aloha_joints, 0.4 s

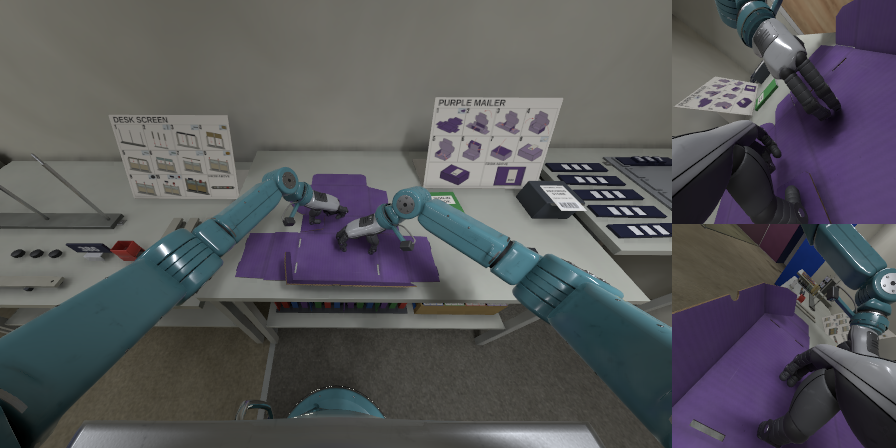R joints 57 25 -61 78 76 -60 -42, 513 -61 17, 1 1 -100, 18 98 1, 61, tips 15 8 124, 21 84 125, 4 85 125. L joints 63 5 -48 43 71 -56 -64, 620 25 18, 15 -4 -99, -23 97 -7, 29, tips 16 -16 107, 16 -78 108, 6 -44 74. Torso joints 289. Base. Head 0 50. Camera 150 0 560, 64 0 -76, 0 -100 0
[1.092, 0.083, -0.840, 0.752, 1.247, -0.975, -1.110, 0.30, 0.016, -0.016, 0.107, 0.016, -0.078, 0.108, 0.006, -0.044, 0.074, 0.989, 0.434, -1.069, 1.365, 1.331, -1.043, -0.737, 0.64, 0.015, 0.008, 0.124, 0.021, 0.084, 0.125, 0.004, 0.085, 0.125, 0.289, 0.000, 0.000, 0.000, 0.001, 0.872]

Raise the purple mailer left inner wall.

[1.097, 0.261, -0.815, 1.113, 1.214, -1.139, -0.833, 0.31, 0.015, -0.016, 0.107, 0.016, -0.078, 0.108, 0.005, -0.043, 0.074, 0.971, 0.425, -1.073, 1.321, 1.342, -1.031, -0.785, 0.49, 0.010, 0.017, 0.124, 0.021, 0.084, 0.125, 0.004, 0.080, 0.126, 0.288, 0.000, 0.000, 0.000, 0.004, 0.873]
